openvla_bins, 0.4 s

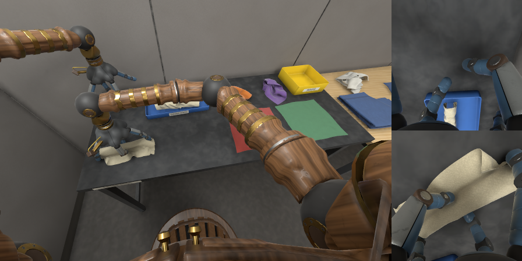R -338 82 715, 0 58 81, -45 -73 52, 27, tips 0 -19 179, 116 -1 177, -1 28 181, -118 0 176. L -437 -192 811, 0 58 81, -80 -49 34, 36, tips 0 28 179, 146 0 158, 0 -28 179, -144 0 159. Base. Head -10 54. Camera 653, 0 -58 -81

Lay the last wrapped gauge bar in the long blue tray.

128 124 122 128 128 128 17 128 128 128 128 128 128 128 128 128 128 128 128 128 128 128 128 128 128 47 128 128 128 128 128 128 128 128 128 128 128 128 128 128 128 128 128
